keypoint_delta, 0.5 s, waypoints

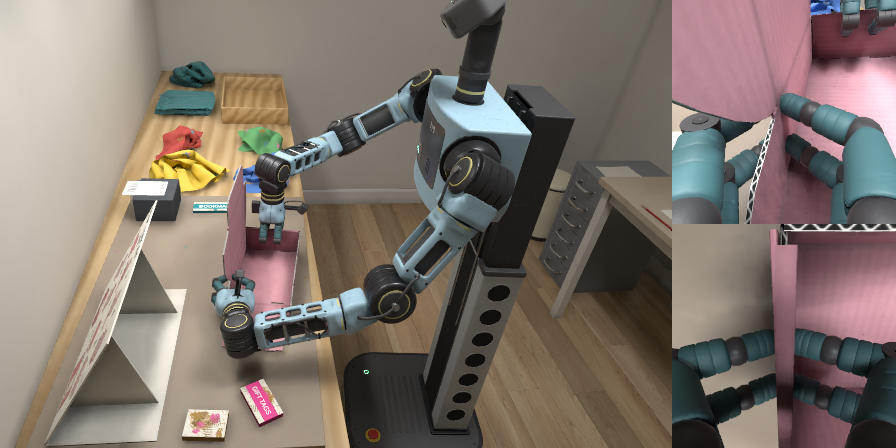R -106 827 1100, 0 100 -1, -1 -1 -100, 2, tips 19 -9 107, 19 9 107, -19 9 107, -19 -9 107. L -180 810 902, -23 24 94, 97 15 20, 0, tips 19 3 124, 19 -9 129, -19 -5 128, -19 7 127. Base. Camera 1669, 5 57 82, 100 -8 0

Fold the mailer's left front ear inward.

R497508500502500496502500505t500511492i500482483m500483485r500517484 L498508500609517522393483477t500589490i500422490m500416489r500580493 B500500500
